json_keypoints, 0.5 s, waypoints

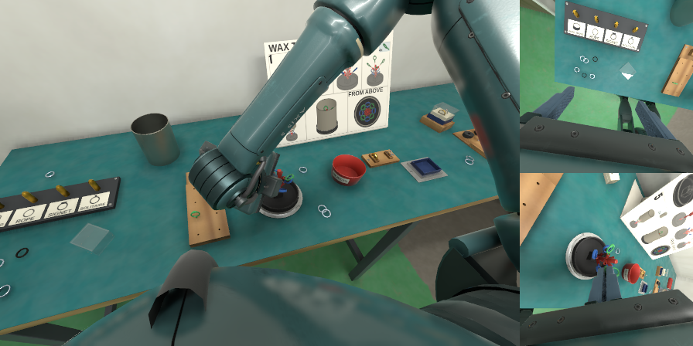R 393 -119 122, 50 -49 -72, 53 -49 70, 3. L 388 379 289, 0 0 -100, 0 -100 0, 110. Base. Head -15 48. Camera 105 -20 483, 64 -17 -75, -25 -97 0
{"right": {"points": [333.4, -60.7, 208.3, 387.2, -113.3, 114.0, 399.4, -124.6, 130.1]}, "left": {"points": [387.7, 378.5, 408.8, 387.8, 313.5, 288.8, 387.7, 443.5, 288.8]}, "base": [0.0, 0.0, 0.000], "head": [-0.257, 0.844]}

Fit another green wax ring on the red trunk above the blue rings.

{"right": {"points": [336.8, -65.5, 196.8, 392.0, -119.9, 104.6, 402.3, -129.8, 118.7]}, "left": {"points": [387.8, 378.4, 408.8, 388.0, 313.4, 288.8, 387.8, 443.4, 288.8]}, "base": [-0.1, 0.0, 0.000]}
